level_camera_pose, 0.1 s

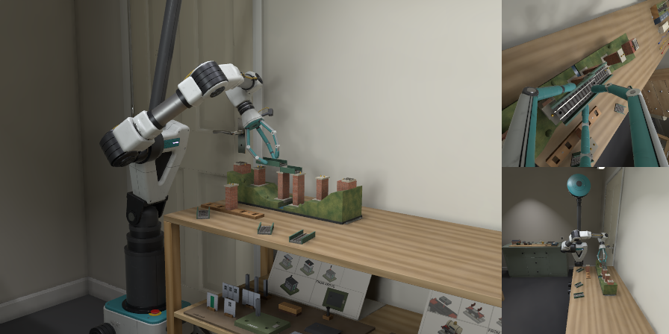R 79 416 2387, 45 80 -40, -28 -30 -91, 40, tips 0 -29 199, 17 10 197, -26 15 200. Camera 1390, 0 18 98, 100 0 0
R520604847545580460472470409040t500500500i500500500m500500500

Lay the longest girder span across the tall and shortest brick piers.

R520606846545580460472471409025t500507498m508492498
